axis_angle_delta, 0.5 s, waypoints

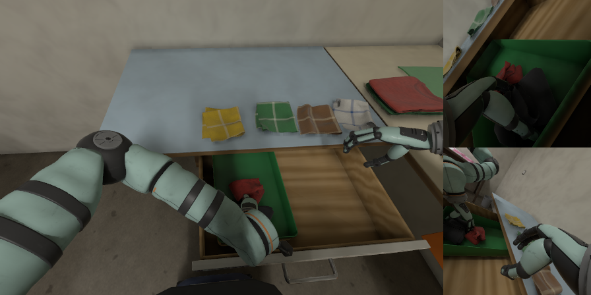R 425 -354 218, 3 31 -95, 63 73 26, 44, tips 12 11 105, 18 67 105, 4 68 105. L 352 -106 26, -10 2 -99, -97 21 10, 79, tips 12 7 104, 18 -85 105, 3 -85 106. Base. Head -5 38. Camera 226 -10 567, 57 -7 -82, -8 -100 2

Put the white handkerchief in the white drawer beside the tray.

right position: 0.0 0.0 0.0; gripper: 4.3; thumb: 0.0 0.0 0.0; index: 0.0 0.0 0.0; middle: 0.0 0.0 0.0
left position: 0.1 0.1 0.6; gripper: 8.0; thumb: 0.0 0.0 0.0; index: 0.0 -0.1 0.0; middle: 0.0 0.0 0.0
base: 0.0 0.0 0.0
